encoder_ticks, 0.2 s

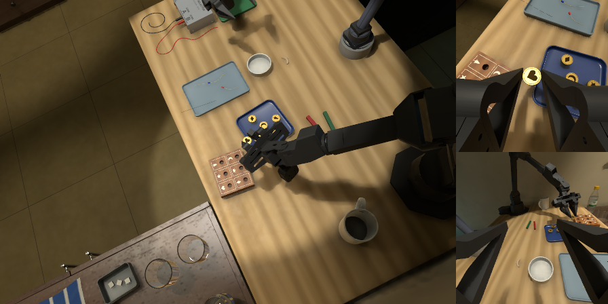R joints 24 2 128 95 75 55, 306 -149 212, -14 98 -10, 99 14 -8, 66. L joints 28 17 109 60 31 91, 457 158 74, 26 -65 -71, -93 -36 -2, 24. Camera 533 509 938, -1 -37 -93, -89 42 -16
2317,2073,3502,3134,2896,2670,66,2363,2244,3289,2735,2405,3085,24

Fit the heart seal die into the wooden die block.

2317,2073,3502,3134,2896,2670,66,2310,2265,3254,2718,2420,3099,14
